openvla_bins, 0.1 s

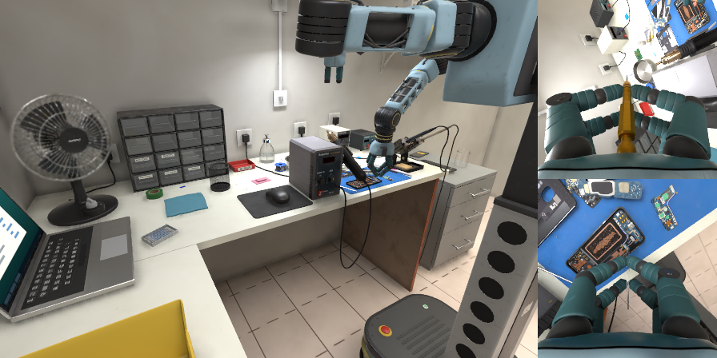R 432 -30 1086, 5 86 51, 98 5 -18, 0, tips 19 -7 130, 19 6 130, -19 9 131, -19 -7 131. L 219 -351 942, 13 40 91, -11 92 -39, 4, tips 19 10 109, 19 -11 109, -19 -6 108, -19 6 108. Base. Camera 1214, -2 -92 -39

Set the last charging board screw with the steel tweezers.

127 129 128 128 127 128 0 128 128 128 128 128 128 128 128 128 128 128 128 128 128 128 128 128 128 0 128 128 128 128 128 128 128 128 128 128 128 128 128 128 128
